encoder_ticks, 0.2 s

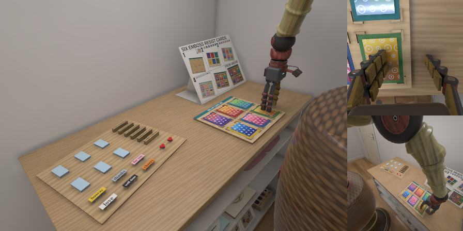R joints 52 39 50 60 1 32 -50, 411 -490 31, 0 1 -100, -5 -100 -1, 71. Torso joints 411. Base. Camera 119 435 489, 61 -62 -49, -73 -68 -5
2644,2493,2612,2725,2057,2410,1474,71,411,0,0,2048

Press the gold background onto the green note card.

2642,2495,2615,2726,2049,2401,1483,71,411,0,0,2048
